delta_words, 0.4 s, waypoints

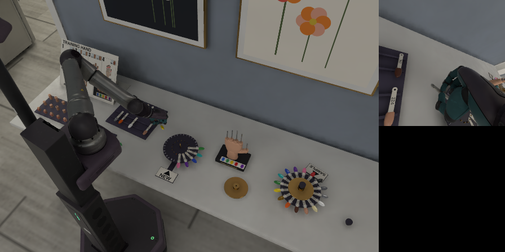R -212 1399 1156, 3 100 -6, 87 0 49, 0, tips 18 37 105, 18 56 108, 7 45 62, -10 43 56, -22 42 51. Base. Camera 1501, -3 78 63, 100 4 0

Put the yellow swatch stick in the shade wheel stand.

R left 86 down 17 away 46 tipnear 3 cw 36 tipright 1 open 1t501503500i501495497m500500500r500500500l500500500 B500500500
